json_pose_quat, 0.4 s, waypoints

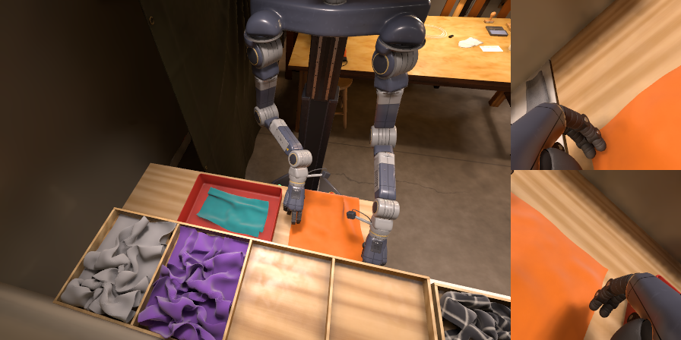R 423 -10 61, 2 0 -100, 100 4 2, 60, tips 15 9 125, 24 84 125, 7 85 125, -10 40 66, -21 39 60. L 545 260 16, 2 0 -100, -100 3 -2, 30, tips 14 -24 124, 23 -69 125, 6 -69 126, -10 -40 67, -22 -39 59. Base. Camera 925 16 1017, -57 -21 -80, -26 96 -7
{"right": {"position": [0.423, -0.010, 0.061], "rotation": [0.008, 0.691, 0.722, 0.006], "gripper": 0.060, "thumb": [0.015, 0.009, 0.125], "index": [0.024, 0.084, 0.125], "middle": [0.007, 0.085, 0.125], "ring": [-0.010, 0.040, 0.066], "little": [-0.021, 0.039, 0.060]}, "left": {"position": [0.545, 0.260, 0.016], "rotation": [0.007, -0.698, 0.716, -0.008], "gripper": 0.030, "thumb": [0.014, -0.024, 0.124], "index": [0.023, -0.069, 0.125], "middle": [0.006, -0.069, 0.126], "ring": [-0.010, -0.040, 0.067], "little": [-0.022, -0.039, 0.059]}, "base": [0.000, 0.000, 0.000]}

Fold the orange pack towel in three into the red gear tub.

{"right": {"position": [0.425, -0.010, 0.058], "ring": [-0.010, 0.040, 0.065], "little": [-0.021, 0.039, 0.059]}, "left": {"position": [0.533, 0.260, 0.043], "rotation": [0.009, -0.710, 0.704, -0.009], "thumb": [0.015, -0.024, 0.124], "middle": [0.006, -0.070, 0.125], "little": [-0.021, -0.039, 0.059]}}
